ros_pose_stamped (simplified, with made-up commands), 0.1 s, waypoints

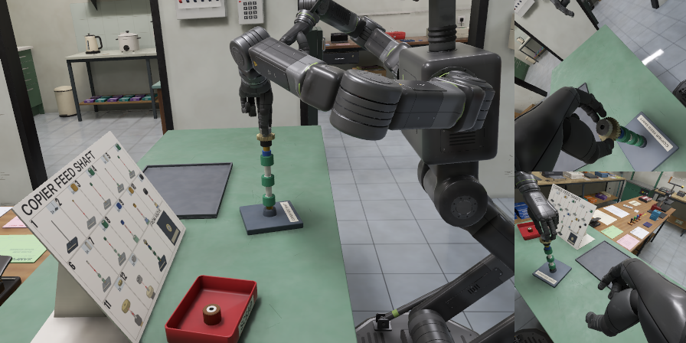R 377 -194 337, -17 39 -91, 92 40 0, 26, tips 15 18 124, 15 75 125, 6 44 74, -10 40 66, -21 39 59. L 452 130 244, 0 1 -100, -6 100 1, 35, tips 16 -22 124, 23 -72 125, 6 -72 125, -10 -40 66, -22 -40 58. Base. Camera 364 1199 540, 10 -93 -35, -99 -8 -6
right_pose: {position: {x: 0.3770, y: -0.1941, z: 0.3367}, orientation: {x: -0.536, y: -0.816, z: -0.118, w: 0.181}}
right_gripper: {position: 0.0259}
right_thumb: {thumb_x: 0.0155, thumb_y: 0.0183, thumb_z: 0.1242}
right_index: {index_x: 0.0152, index_y: 0.0749, index_z: 0.1252}
right_middle: {middle_x: 0.0063, middle_y: 0.0435, middle_z: 0.0740}
right_ring: {ring_x: -0.0096, ring_y: 0.0404, ring_z: 0.0656}
right_little: {little_x: -0.0213, little_y: 0.0394, little_z: 0.0595}
left_pose: {position: {x: 0.4522, y: 0.1297, z: 0.2442}, orientation: {x: 0.029, y: -1.000, z: -0.004, w: 0.001}}
left_gripper: {position: 0.0352}
left_thumb: {thumb_x: 0.0155, thumb_y: -0.0217, thumb_z: 0.1240}
left_index: {index_x: 0.0234, index_y: -0.0722, index_z: 0.1251}
left_middle: {middle_x: 0.0063, middle_y: -0.0717, middle_z: 0.1252}
left_ring: {ring_x: -0.0100, ring_y: -0.0401, ring_z: 0.0659}
left_little: {little_x: -0.0219, little_y: -0.0399, little_z: 0.0584}
base: {forward: 0.0000, left: 0.0000, turn_left: 0.000}

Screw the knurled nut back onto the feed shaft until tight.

right_pose: {position: {x: 0.3765, y: -0.1937, z: 0.3369}, orientation: {x: -0.537, y: -0.815, z: -0.119, w: 0.179}}
right_gripper: {position: 0.0263}
right_thumb: {thumb_x: 0.0156, thumb_y: 0.0184, thumb_z: 0.1243}
right_index: {index_x: 0.0152, index_y: 0.0746, index_z: 0.1252}
right_middle: {middle_x: 0.0063, middle_y: 0.0440, middle_z: 0.0732}
right_ring: {ring_x: -0.0097, ring_y: 0.0402, ring_z: 0.0654}
right_little: {little_x: -0.0213, little_y: 0.0396, little_z: 0.0595}
left_pose: {position: {x: 0.4507, y: 0.1298, z: 0.2453}, orientation: {x: 0.418, y: -0.909, z: 0.002, w: 0.001}}
left_gripper: {position: 0.0351}
left_thumb: {thumb_x: 0.0157, thumb_y: -0.0216, thumb_z: 0.1240}
left_index: {index_x: 0.0243, index_y: -0.0722, index_z: 0.1251}
left_middle: {middle_x: 0.0063, middle_y: -0.0720, middle_z: 0.1252}
left_ring: {ring_x: -0.0101, ring_y: -0.0401, ring_z: 0.0658}
left_little: {little_x: -0.0207, little_y: -0.0388, little_z: 0.0596}
base: {forward: 0.0004, left: -0.0007, turn_left: -0.001}
